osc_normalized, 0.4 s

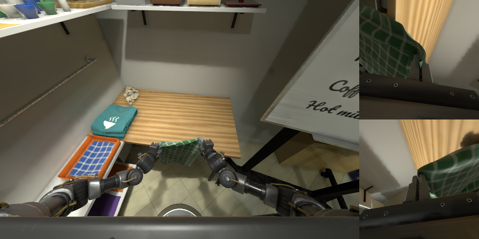R 546 -137 158, 90 25 -36, -38 6 -92, 3. L 551 133 94, 86 -26 -45, 45 -6 89, 3. Base. Head 0 49. Camera 129 0 838, 66 0 -75, 0 -100 0

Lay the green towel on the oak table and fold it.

[0.044, -0.012, -0.016, 0.002, 0.009, 0.000, 0.91, 0.037, -0.002, -0.010, -0.004, 0.013, 0.001, 1.00, 0.000, 0.000, 0.000, 0.000, 0.000]
